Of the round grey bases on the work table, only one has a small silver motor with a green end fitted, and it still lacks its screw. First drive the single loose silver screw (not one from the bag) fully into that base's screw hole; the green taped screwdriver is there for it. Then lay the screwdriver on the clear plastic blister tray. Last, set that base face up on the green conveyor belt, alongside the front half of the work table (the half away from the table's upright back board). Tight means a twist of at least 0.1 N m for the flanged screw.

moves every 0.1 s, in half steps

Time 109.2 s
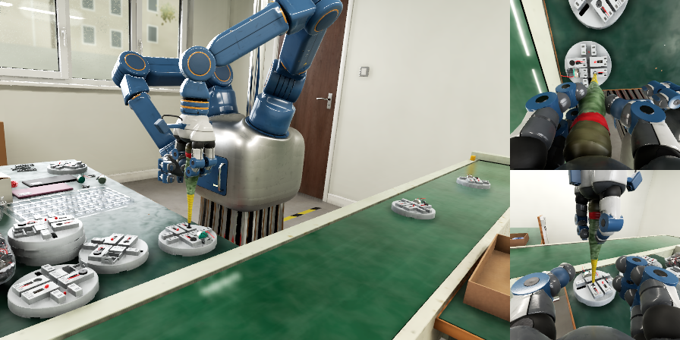C514 R461559463533500406406500467048t500464616i515534618m485534618e400500541 L469549439499600499427500569016t500521613i519481616m481485615e531456467

L501510502502502499500
hold
Li492512494m505508495
hold
hold
Li491512494m506508496
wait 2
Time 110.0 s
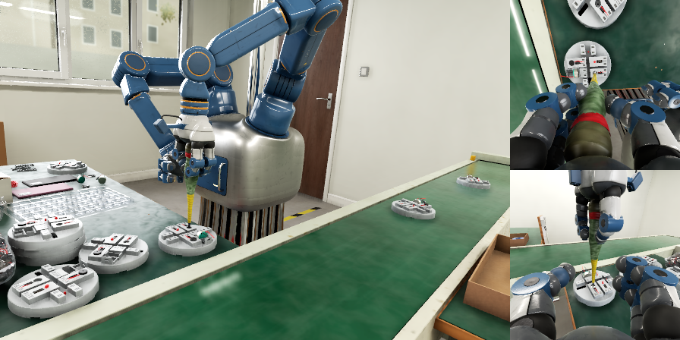C514 R461559463533500406406500467048t500464616i515534618m485534618e400500541 L469549439499600499428500569016t500521613i519481616m482485615e531457467

L502510499500512500500t500489495i490513493m507508495
L502510499500538500500
L502512501502556499500i489513493m508508495
L502512501502562499500
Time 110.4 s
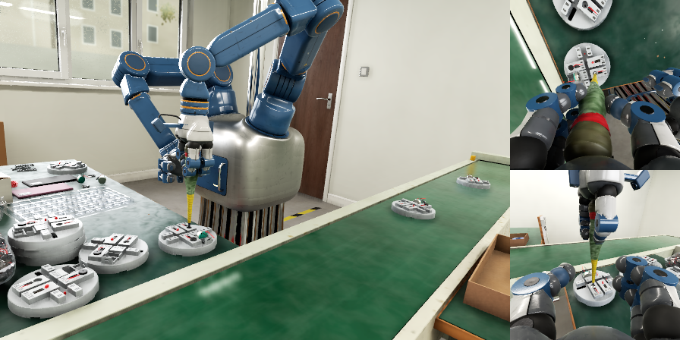C514 R461559463533500406406500467048t500464616i515534618m485534618e400500541 L469549439499600499446500584016t500521614i518481616m481485615e532458466

L502512501500564500500
L502512499499564498500i488513493m509508496
L502512499499564498500
L502514501501566498500m511508495
